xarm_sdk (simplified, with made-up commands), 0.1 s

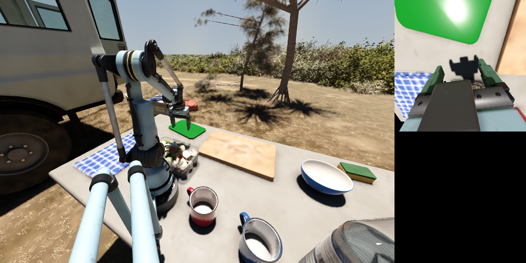R 180 318 110, 5 10 -99, 80 -60 -2, 85. Camera 31 -356 489, 30 80 -52, 94 -35 0
arm.set_servo_cartesian([179.6, 318.0, 109.5, -179.0, -6.3, 53.3])
arm.set_gripper_position(767)

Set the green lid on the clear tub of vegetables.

arm.set_servo_cartesian([205.6, 366.0, 89.0, -179.1, -8.4, 58.7])
